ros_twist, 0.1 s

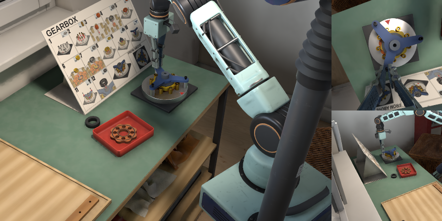R 651 -130 88, 0 1 -100, -29 96 1, 9. Base. Camera -346 660 903, 59 -50 -63, -62 -78 4

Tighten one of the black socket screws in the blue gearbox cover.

twist: {linear: {x: 0.000, y: 0.000, z: 0.000}, angular: {x: 0.00, y: 0.00, z: 0.00}}
gripper: {position: 0.024}
cmd_vel: {linear: {x: 0.000, y: 0.000}, angular: {z: 0.00}}
